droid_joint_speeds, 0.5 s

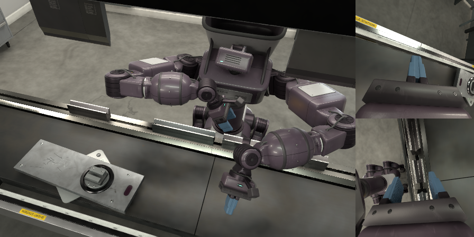R joints 128 63 -67 134 -76 58 13, 490 27 158, 0 57 -82, 100 0 0, 60. L joints 130 60 -84 93 -112 63 83, 854 92 153, 69 -11 -72, 11 -96 26, 0. Torso joints 107. Camera 1320 69 1006, -67 -20 -72, -29 96 0

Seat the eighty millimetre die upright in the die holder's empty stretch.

done
